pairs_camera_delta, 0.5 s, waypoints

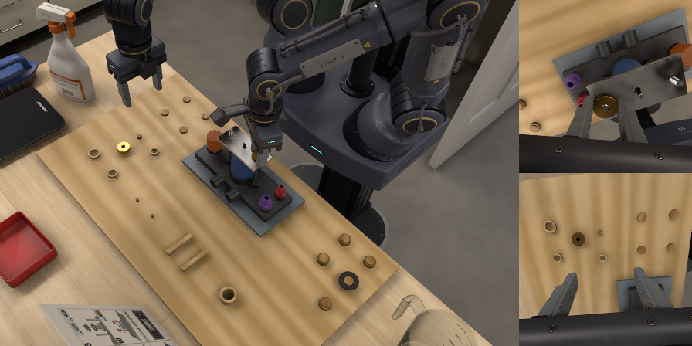R -252 -173 1129, -7 59 80, 73 -52 44, 69. L -1 -39 1081, -6 59 81, -30 -78 55, 29. Base. Camera 1014, 6 -59 -81

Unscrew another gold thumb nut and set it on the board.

R: position x=+0 y=+0 z=+0 | L: position x=+0 y=+0 z=+0 rotation rx=+2.8 ry=-24.9 rz=-34.4 grip=-29 | base forward=+0 left=+0 turn_left=+0.0
